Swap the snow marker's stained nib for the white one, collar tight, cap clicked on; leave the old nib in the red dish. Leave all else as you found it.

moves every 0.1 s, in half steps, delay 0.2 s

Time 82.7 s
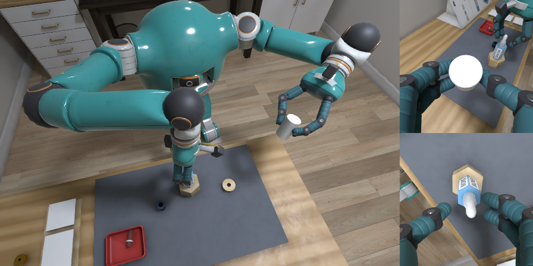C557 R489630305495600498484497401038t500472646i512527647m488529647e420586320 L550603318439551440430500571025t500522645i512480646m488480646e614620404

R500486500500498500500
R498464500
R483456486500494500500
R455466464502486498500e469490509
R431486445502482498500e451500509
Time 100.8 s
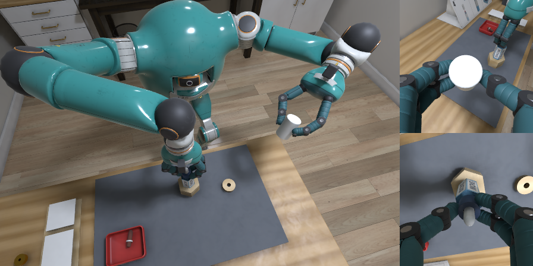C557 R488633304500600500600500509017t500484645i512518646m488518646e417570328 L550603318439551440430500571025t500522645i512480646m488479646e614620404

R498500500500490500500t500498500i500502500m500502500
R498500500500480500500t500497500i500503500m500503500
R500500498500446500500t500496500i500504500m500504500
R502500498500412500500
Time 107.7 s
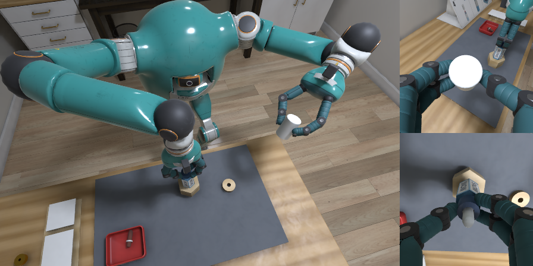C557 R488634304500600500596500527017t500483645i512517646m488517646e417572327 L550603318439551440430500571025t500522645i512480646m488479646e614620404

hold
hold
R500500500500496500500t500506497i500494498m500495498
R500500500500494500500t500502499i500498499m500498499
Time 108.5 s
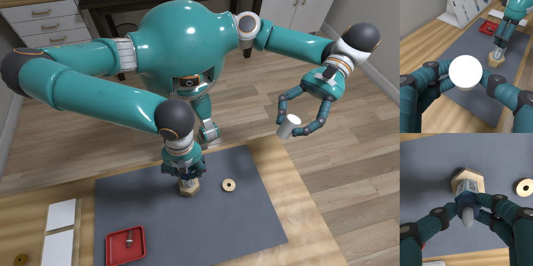C557 R488634304500600500599500513019t500482645i512518646m488517646e417571328 L550603318439551440430500571025t500522645i512480646m488479646e614620404

R500500498500396502500
R502500498500392500500e499512494
R502500498500392500500i500499500
R502500500500392500500i500499500
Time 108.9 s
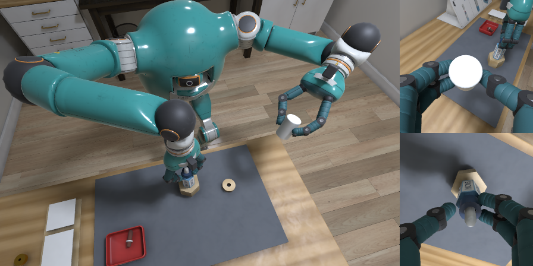C557 R488634303500600500576500566026t500479645i512522646m488521646e417574326 L550603318439551440430500571025t500522645i512480646m488479646e614620404

R502500500500392500500
R502500500498392500500t500499500
R504500500498392500500i500501500e505510494
R502500500500392502500t500499500
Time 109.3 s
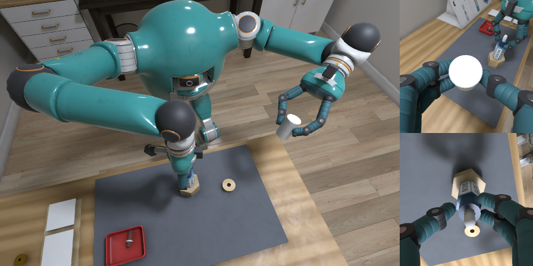C557 R488634303500600500493500600026t500478645i512522646m488522647e416578324 L550603318439551440430500571025t500522645i512480646m488479646e614620404

R502500502500392502500t500499500
R502502502500392500500
R502502502500392500500e500510496
R502500502500392500500
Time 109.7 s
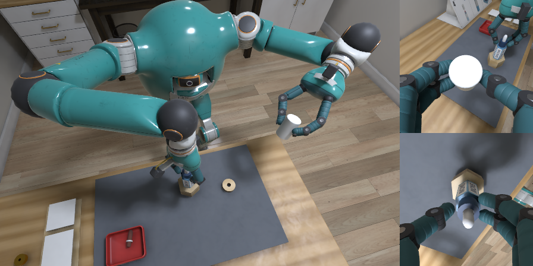C557 R489634303500600500422500562028t500477645i512522646m488522647e417581323 L550603318439551440430500571025t500522645i512480646m488479646e614620404

R502498504500390500500
R500500504500392500500
R500502502500392500500e498506498
R500502502500392500500
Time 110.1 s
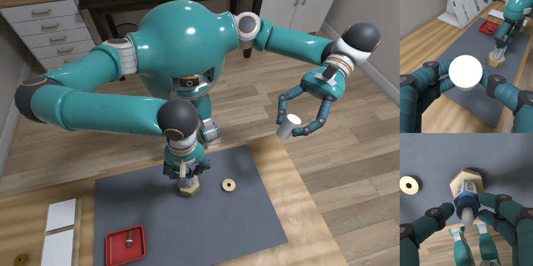C557 R489634304500600500400500494028t500477645i512523646m488522647e417584322 L550603318439551440430500571025t500522645i512480646m488479646e614620404

R500498502498392500500
R498500502498392500500
R496500502500392500500
R496500500500392502500
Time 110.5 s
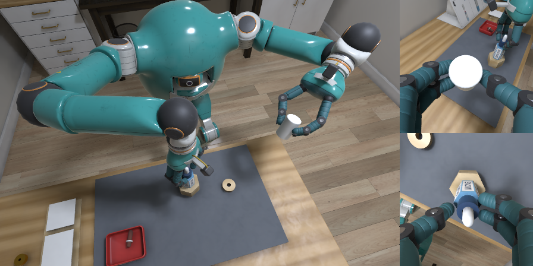C557 R489634304500600500445500417028t500477645i512523646m488522647e417586321 L550603318439551440430500571025t500522645i512480646m488479646e614620404

R498500500500392502500e500506498
R500500500500392500500
R498500500500392500500
R496502500500390502500
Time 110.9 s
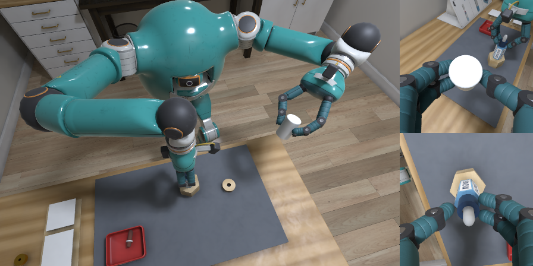C557 R488634305500600500523500403028t500477645i512523646m488522647e416589320 L550603318439551440430500571025t500522645i512480646m488479646e614620404

R498500498500392500500e498510498
R500500498500400500500
R500500498500438500500
R500500500500478500500
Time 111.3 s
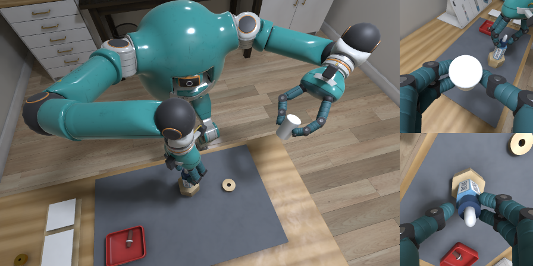C557 R488634304500600500587500451028t500477645i512523646m488522647e416592319 L550604318439551440430500571025t500522645i512480646m488479646e614620404

hold
hold
R500500500500504502500t500504500i500496500m500496500
R500500500500508502500t500508500i500492500m500493500
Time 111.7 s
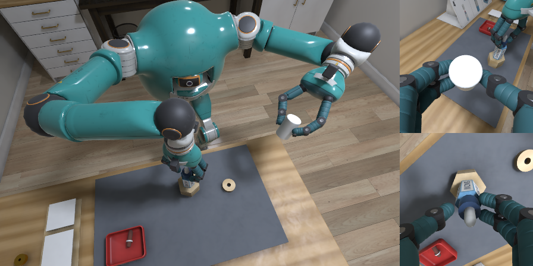C557 R488634304500600500595500468028t500477645i512523646m488522647e416593319 L550603318439551440430500571025t500522645i512480646m488479646e614620404

R500500500500510500500t500506498i500495499m500495499
R500500500500518500500t500502500i500498500m500497500
R500500502500554500500t500506498i500495499m500495499
R502500502500590498500t500516494i500488496m500488496e498488504
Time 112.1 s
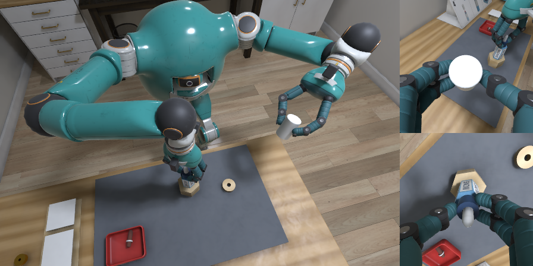C557 R488634304500600500592500462019t500482645i512518646m488518646e417592319 L550603318439551440430500571025t500522645i512480646m488479646e614620404

R502500502500604498500t500524488i500481492m500481492
R502500502500606500500t500524488i500481492m500481492
R502500500500608500500i500480492m500481492e500486504
R502498500500608500500
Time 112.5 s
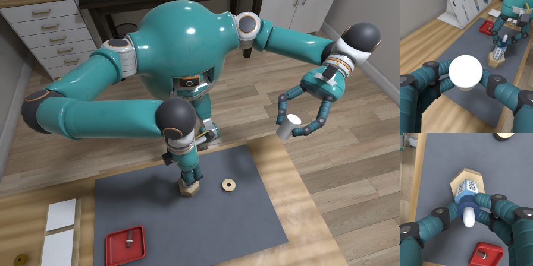C557 R488634305500600500549500413015t500484644i512517646m488516646e416591319 L550603318439551440430500571025t500522645i512480646m488479646e614620404

R502498500500608500500
R502500500500608498500e497486506
R502500498500608498500
R502500498500604500500
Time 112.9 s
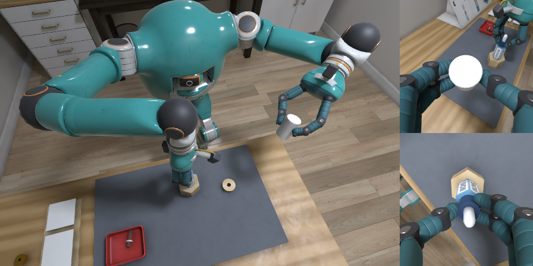C557 R489634305500600500470500405015t500484644i512517646m488516646e417588320 L550603318439551440430500571025t500522645i512480646m488479646e614620404

R502500498500586500500
R500500498500564498500
R500498498500556498500e497486506
R500498498500554500500
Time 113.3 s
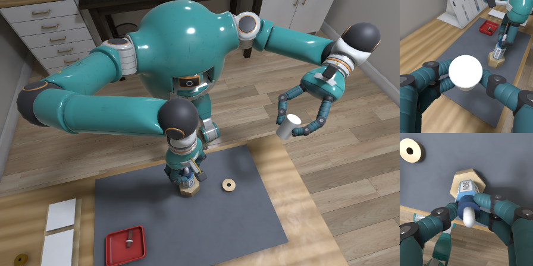C557 R489634304500600500415500447015t500484644i512517646m488516646e417586321 L550603318439551440430500571025t500522645i512480646m488479646e614620404

R500500498500554500500
R500500498500554500500
R500498498500554500500
R500498498500554500500
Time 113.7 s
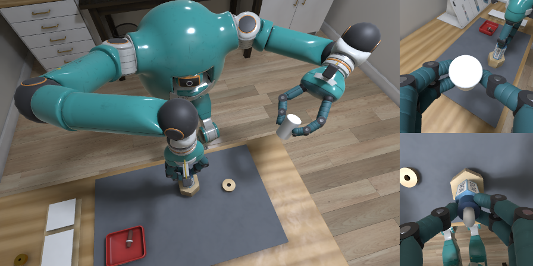C557 R489634304500600500401500486015t500484644i512517646m488516646e417584322 L550603318439551440430500571025t500522645i512480646m488479646e614620404

R500500498500554500500
R498500498500552500500
R498498498500552498500e497488506
R498498498500554498500
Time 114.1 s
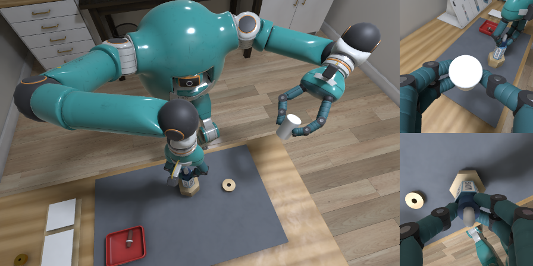C557 R489634304500600500404500527015t500484644i512517646m488516646e417583322 L550603318439551440430500571025t500522645i512480646m488479646e614620404

R498498498500554500500
R498500498500556500500
R498500498500556500500
R498498498500552500500
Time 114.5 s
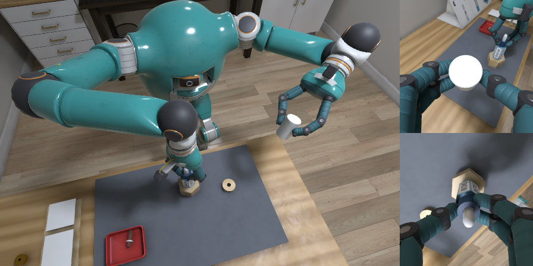C557 R489634304500600500419500559015t500484644i512516646m488516646e417581323 L550603318439551440430500571025t500522645i512480646m488479646e614620404

R498498500500540500500
R500500500500526500500
R500500500500520500500t500522489i500484493m500479491
R500498500500518500500
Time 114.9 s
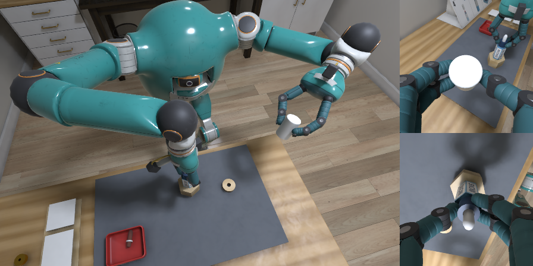C557 R489634303500600500447500585014t500484644i512514646m488517646e417580323 L550603318439551440430500571025t500522645i512480646m488479646e614620404

R500500500500496500500
hold
hold
hold
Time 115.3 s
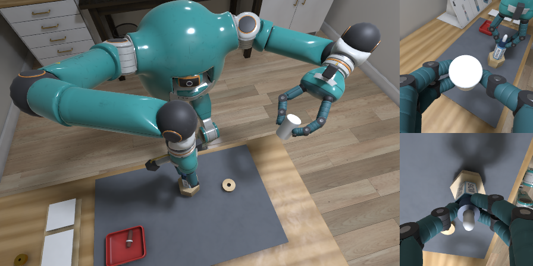C557 R488634303500600500450500587014t500484644i512513646m488518646e417580323 L550603318439551440430500571025t500522645i512480646m488479646e614620404

hold
Rt500517493i500489496m500483494
Rt500506498i500496499m500494498
Rt500499500i500501500m500501500
Rt500498500i500502500m500502500
Rt500497500i500503500m500503500
Rt500496500i500504500m500504500
Rt500490500i500513500m500509500
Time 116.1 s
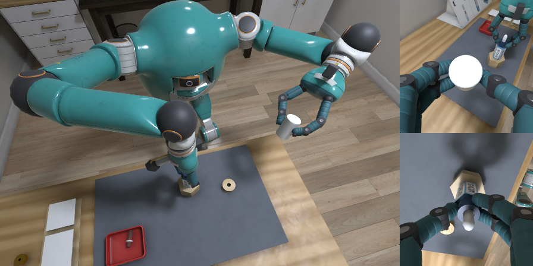C557 R488634303500600500450500587018t500482645i512515646m488520647e417580323 L550603318439551440430500571025t500522645i512480646m488479646e614620404

Ri500513500m500507500
Ri500508500m500504500
Lt500475489i500520492m500519493
R500500500500494500500
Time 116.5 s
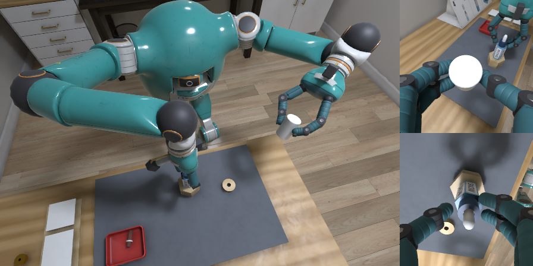C557 R489634303500600500450500587035t500474645i512525646m488527647e417580323 L550603318439551440430500571025t500522645i512480646m488479646e614620404

R502498500500462500500t500499501
R502498500500426500500
R502498500500410500500
R502498502500408500500e504506496
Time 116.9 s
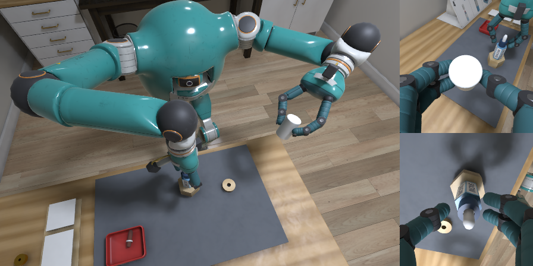C557 R489634303500600500446500584039t500471645i512528646m488528647e417581323 L550603318439551440430500571025t500521645i512480646m488479646e614620404

R502496502500408502500
R502496502498408500500
R502496502500408500500
R500492502500414500500
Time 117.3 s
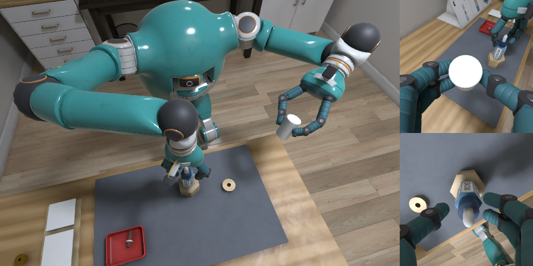C557 R489633304500600500403500523040t500470646i512528646m488528647e417583322 L550603318439551440430500571025t500521645i512480646m488479646e614620404

R500474502496444498500
R498454502491474493500e487478511
R493440505487484489500
R483440508483484484500 L496500500
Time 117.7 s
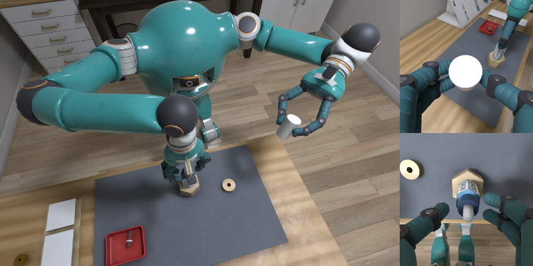C557 R489630304501600499406501465040t500471646i512528646m488528647e417585321 L550603318439551440430500571025t500521645i512480646m488479646e614620404

R473458511482482482500 L476506494502498498500
R464476517480480480500 L451508489504496496500
R460486518480478480500 L425512483507494495500
R460488520480478480500 L412516480507492495500
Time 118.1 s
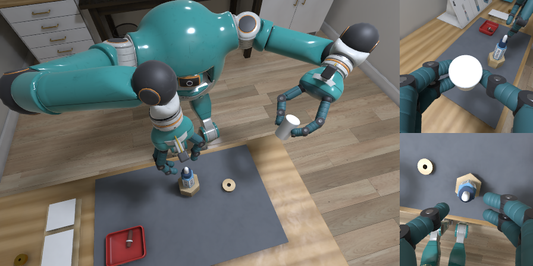C557 R486619305513598487412505453040t500471646i512528646m488528647e407581326 L548604318440552440429500571025t500521645i512480646m488479646e614620403

R460488520480478480500 L404516477507492493500
R460488518480478480500 L402516477509492493500
R458488518478480480500 L402518477509492493500
R458488518478480480500 L402518477507492495500
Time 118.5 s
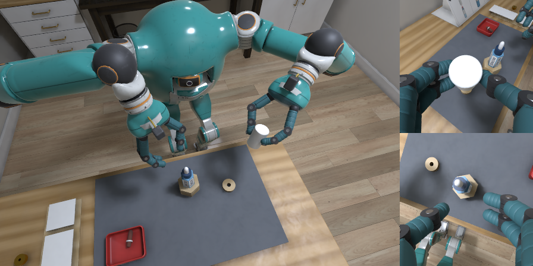C557 R478616309531592475422509438040t500471646i512528646m488528647e389583334 L530607313445558440426499567025t500521645i512480646m488479646e606616391

R460488518480478480500 L402516479507492495500
R460488518480478480500 L402518477509492493500
R458488518480478480500 L406520477509492493500
R458488518480478482500 L416524480507492495500
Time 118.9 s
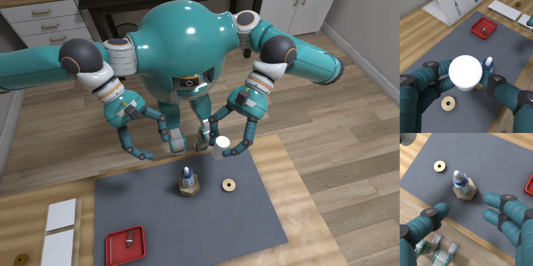C557 R470613313547582468433509426040t500471646i512528646m488528647e371588348 L511611309451563440422499563025t500521645i512480646m488479646e592611375

R460490516480480482500 L443536487502494496500
R466490515482482482500e462528581 L474546494
R475492512485484487500e474528558 L492546499500500500500
R481494508491488491500 L498536500
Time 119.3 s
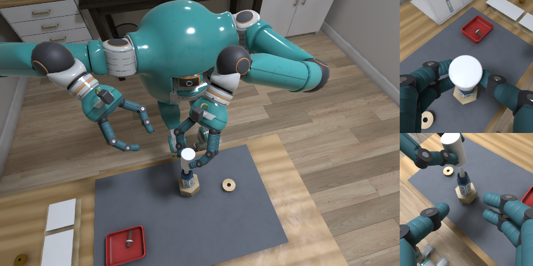C557 R460610317565567465449504414040t500471646i512528646m488528647e358592369 L490617304458569441418500558025t500521645i512480646m488479646e577608365

R490498503496494496500 L500520500
L502508500
hold
hold
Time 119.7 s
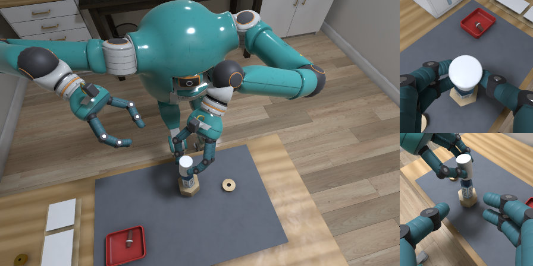C557 R457609319573559466457501410040t500471646i512528646m488528647e354597378 L489625304458569441418500558025t500521645i512480646m488479646e577613365

hold
L498502500505500492500
L498506498509500487500
L496506498507500489500
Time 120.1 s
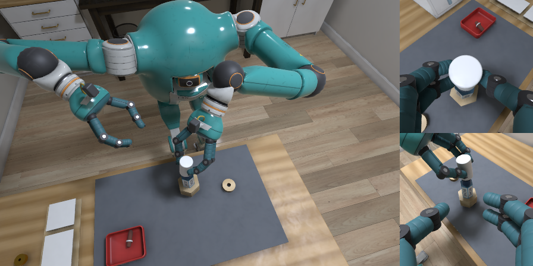C557 R457609319573559466457501410040t500471646i512528646m488528647e354597378 L490626304459570441418500558025t500521645i512480646m488479646e577613365

L498506500505500492500
L500508500503500494500
L500510500
L500512500
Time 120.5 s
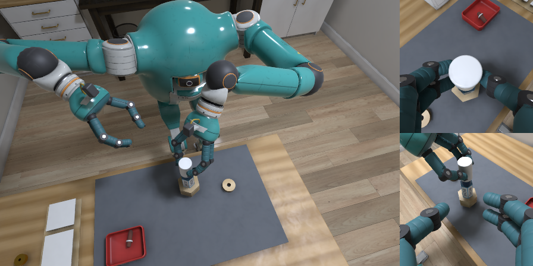C557 R457609319573559466457501410040t500471646i512528646m488528647e354597378 L489627304464576445419504558025t500521645i512480646m488479646e574610364

L500512500
L500510500
L500510500
L500512500
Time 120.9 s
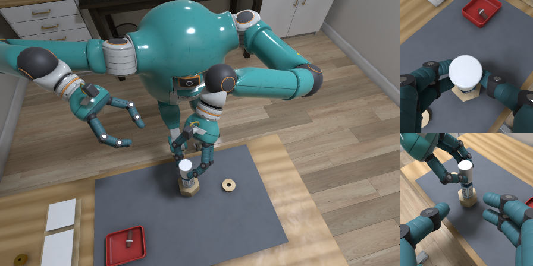C557 R457609319573559466457501410040t500471646i512528646m488528647e354597378 L489629304465576445419504558025t500521645i512480646m488479646e574611363

L500512500
L500510500
L500510500
L500512500
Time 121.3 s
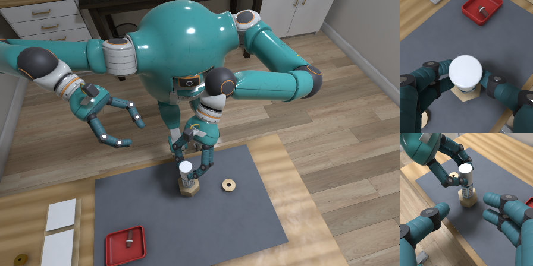C557 R457609319573559466457501410040t500471646i512528646m488528647e354597378 L489632304465576445419504558025t500521645i512480646m488479646e574612364

L500516500
L500520498
L500522498
hold
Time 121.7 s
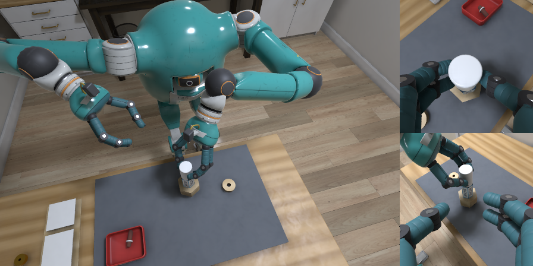C557 R457608319573559466457501410040t500471646i512528646m488528647e354596378 L489633304465575444419504558025t500521645i512479646m488479646e574613364

L500502498500500500500
L500500498502500500500
hold
hold
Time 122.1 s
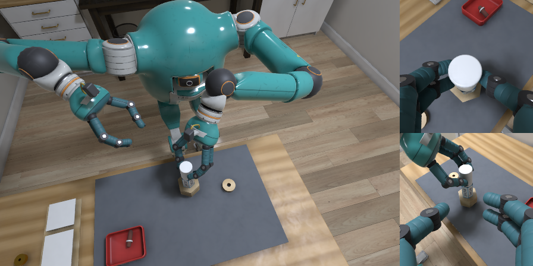C557 R457609319573559466457501410040t500471646i512528646m488528647e354597378 L489633304464575444419504558025t500521645i512479646m488479646e575613364

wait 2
Lt500477490i500519493
L500504500502500498500t500489496i500509497m500509497
Lt500501500i500500501m500500501
Lt500501500i500498500m500498500
Lt500502500i500497500m500497500
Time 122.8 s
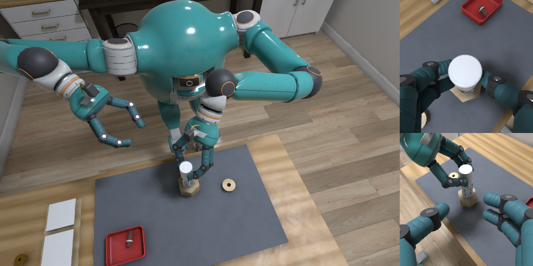C557 R457609319573559466457501410040t500471646i512528646m488528647e354597378 L489633304465576445419504558025t500522645i512479646m488479646e574613364

Lt500503500i500497500m500496500
Lt500509500i500491500m500491500
Lt500510501i500491500m500491500
Lt500507501
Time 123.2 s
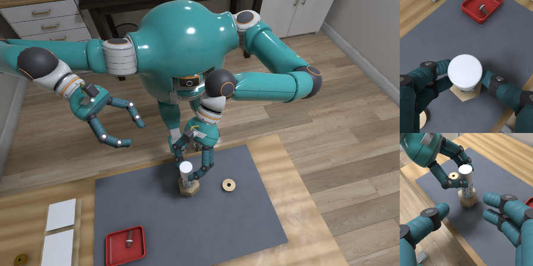C557 R457609319573559466457501410040t500471646i512528646m488528647e354597378 L489633304465576445419504558031t500524645i512476647m488476647e574613364

hold
Lt500501500
L503490506
L510476517
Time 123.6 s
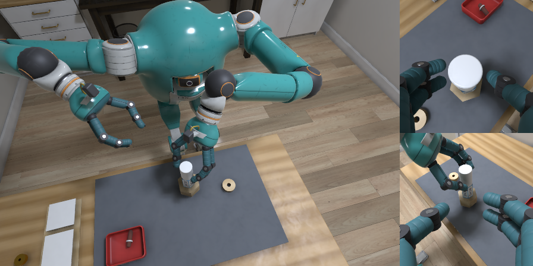C557 R457609319573559466457501410040t500471646i512528646m488528647e354597378 L489633304465576445419504558049t500534646i512468647m488467647e574613364

L521456530
L528440543
L531430551
L535428554
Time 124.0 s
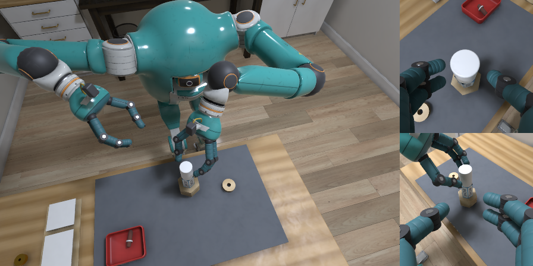C557 R457609319573559466457501410040t500471646i512528646m488528647e354597378 L492628307465576445419504558050t500534646i512467647m488467647e577610365

L530438547
L521454534
L512472519
hold
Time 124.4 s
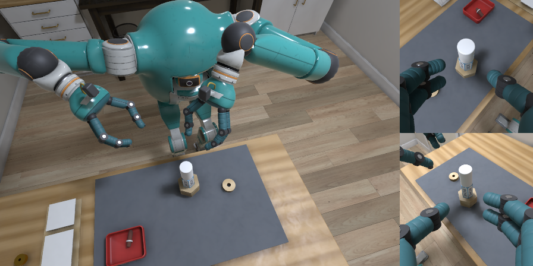C557 R457609319573559466457501410040t500471646i512528646m488528647e354597378 L499613318465576445419504558050t500534646i512467647m488467647e583602370

hold
hold
hold
hold
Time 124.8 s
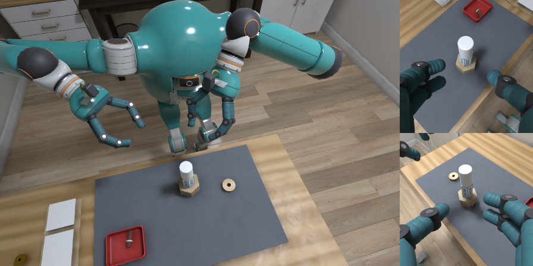C557 R457609319573559466457501410040t500471646i512528646m488528647e354597378 L500609321465576445419504558050t500534646i512467647m488467647e584600371

hold
hold
hold
hold
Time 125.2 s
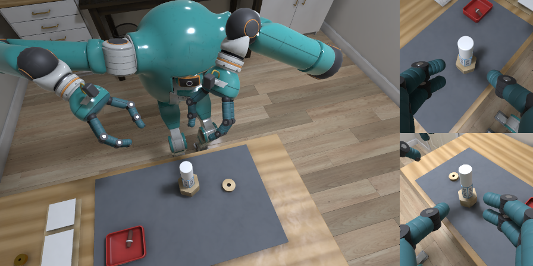C557 R457609319573559466457501410040t500471646i512528646m488528647e354597378 L500609321465576445419504558050t500534646i512467647m488467647e584600371

hold
hold
hold
hold
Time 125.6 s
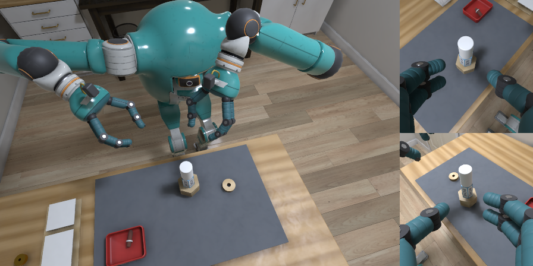C557 R457609319573559466457501410040t500471646i512528646m488528647e354597378 L500609321465576445419504558050t500534646i512467647m488467647e584600371

done
